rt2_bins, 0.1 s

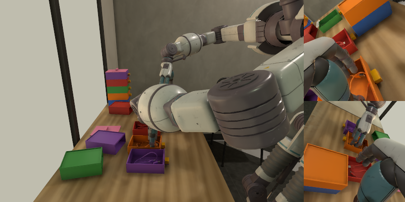R 533 -350 197, -2 -1 -100, 34 94 -1, 119, tips 22 -19 149, 30 135 151, 6 135 152. L 619 -18 45, 0 -1 -100, 4 100 -1, 52, tips 21 -21 153, 30 -95 155, 6 -92 154. Base. Camera 591 817 509, 3 -95 -31, -100 -2 -3

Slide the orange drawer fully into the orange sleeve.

0 128 128 128 128 128 128 0 128 128 128 128 128 128 128 128 128 128 122 128 128 128 128 131 128 128 128 128 128 128 128 128 128 128 128 128
